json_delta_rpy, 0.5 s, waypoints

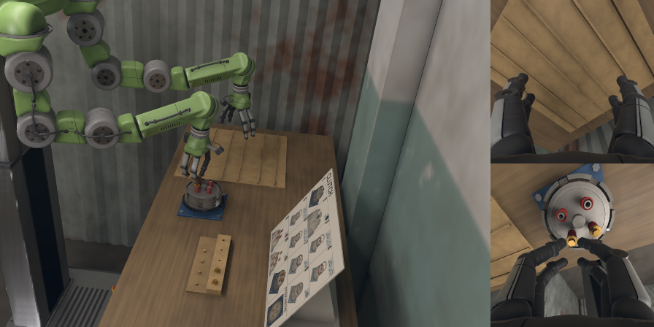R 487 9 103, -9 3 -100, -36 -93 0, 16, tips 18 -16 147, 18 16 146, -18 16 147, -18 -16 147. L 593 342 122, 0 0 -100, -71 71 0, 126, tips 18 76 146, 18 -76 146, -18 -71 147, -18 72 147. Base. Camera 716 -1354 975, -4 86 -51, 99 9 8

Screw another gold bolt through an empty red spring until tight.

{"right": {"position": {"x": 2.1, "y": -16.1, "z": -1.0}, "rotation": {"roll": 0.1, "pitch": 0.1, "yaw": 57.6}, "grip": 0.13, "thumb": {"thumb_x": 0.0, "thumb_y": 0.1, "thumb_z": 0.0}, "index": {"index_x": 0.0, "index_y": 0.4, "index_z": 0.4}, "middle": {"middle_x": 0.0, "middle_y": 0.2, "middle_z": 0.0}, "ring": {"ring_x": 0.0, "ring_y": 0.4, "ring_z": -0.4}}, "left": {"position": {"x": 0.0, "y": -0.9, "z": 0.2}, "rotation": {"roll": 0.1, "pitch": -0.2, "yaw": 0.1}, "thumb": {"thumb_x": 0.0, "thumb_y": -0.5, "thumb_z": 0.1}, "index": {"index_x": 0.0, "index_y": -0.8, "index_z": -0.6}, "middle": {"middle_x": 0.0, "middle_y": 0.4, "middle_z": 0.1}, "ring": {"ring_x": 0.0, "ring_y": 0.3, "ring_z": 0.1}}}
